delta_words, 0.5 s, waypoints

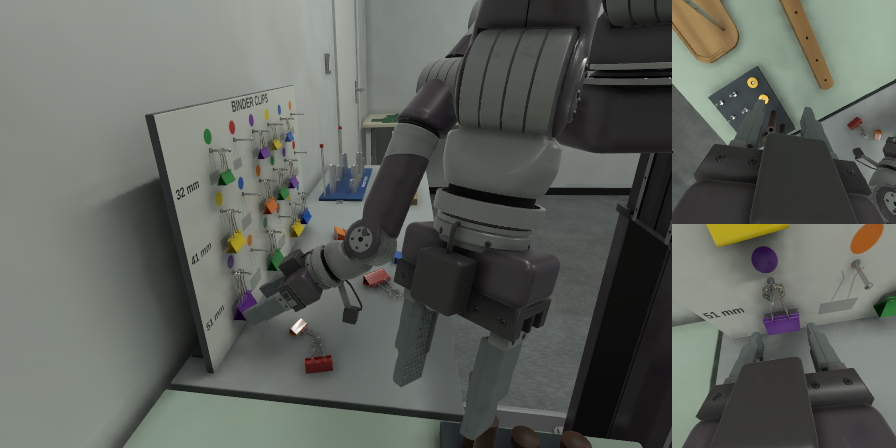R -146 368 540, -83 53 14, 17 0 99, 63. L 70 234 217, -20 97 -17, -64 0 77, 53. Base. Camera 425, -2 39 92, 100 5 0

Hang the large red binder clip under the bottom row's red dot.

R right 72 up 3 away 14 tipaway 13 ccw 23 tipright 11 open 4 L right 1
